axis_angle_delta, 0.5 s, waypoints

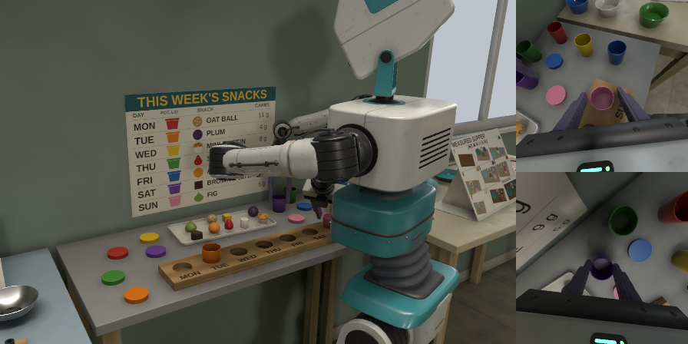R 543 -209 46, 0 -1 -100, -87 -50 0, 51. L 300 -179 55, 15 -58 -80, -97 -26 0, 72. Base. Camera -425 1019 633, 63 -72 -30, -75 -66 2

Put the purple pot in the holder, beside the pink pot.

right position: 0.0 0.0 0.0; rotation: 0.63 -0.72 -0.28 0.1; gripper: 4.5
left position: 0.3 0.3 3.9; rotation: 0.22 0.02 0.98 2.0; gripper: 4.5
